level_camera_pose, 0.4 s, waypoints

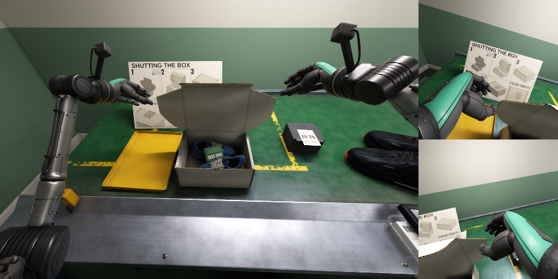R 222 213 461, -57 66 50, 51 -19 84, 33, tips 15 23 124, 21 71 125, 4 71 125, -12 71 122, -28 73 109. L -209 278 521, 68 65 34, 45 -1 -89, 33, tips 15 -23 125, 21 -71 125, 4 -70 125, -12 -71 122, -28 -73 109. Base. Head 2 35. Camera 513, 0 66 75, 100 0 0
R555553365443566550551481584033t500500500i500500500m500500500r500500500l500500500 L448569380568565534545499411033t500500500i500500500m500500500r500500500l500500500 B500500500 E500500

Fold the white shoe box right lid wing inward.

R563568376434564539550499587033t500501500r500501499 Lm500501500 E499497
